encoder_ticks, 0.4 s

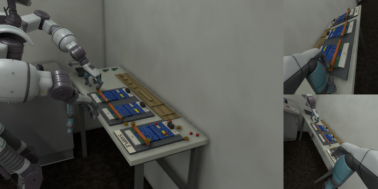R joints 97 132 -86 134 120 -46 -47, 296 -532 195, 0 0 -100, 83 56 1, 119, tips 21 -14 152, 30 130 154, 6 130 155. L joints 116 61 -116 130 45 -44 40, 561 158 38, 4 10 -99, -70 71 4, 17, tips 24 -32 134, 25 -86 135, 9 -54 93. Torso joints 464. Base. Camera 49 -1585 824, 41 81 -42, 90 -44 2
3147,3554,1072,3567,3414,1527,1510,119,21,-14,152,30,130,154,6,130,155,3365,2742,723,3527,2565,1550,2507,17,24,-32,134,25,-86,135,9,-54,93,464,0,0,2048

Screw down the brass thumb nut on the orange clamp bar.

3147,3554,1073,3567,3414,1526,1511,119,21,-14,152,30,130,154,6,130,155,3383,2735,711,3508,2589,1559,2491,17,24,-33,133,25,-86,137,9,-54,93,463,0,0,2048
